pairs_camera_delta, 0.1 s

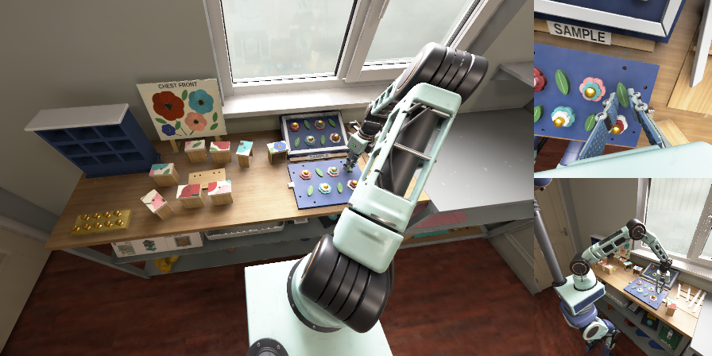R 373 -57 886, 0 59 81, 84 -43 32, 22. Base. Head -8 54. Camera 740, 0 -59 -81

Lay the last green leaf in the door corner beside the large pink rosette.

position x=+1 y=+3 z=+4 rotation rx=+0.0 ry=-0.3 rz=-0.4 grip=-8 | base forward=+0 left=+0 turn_left=+0.0
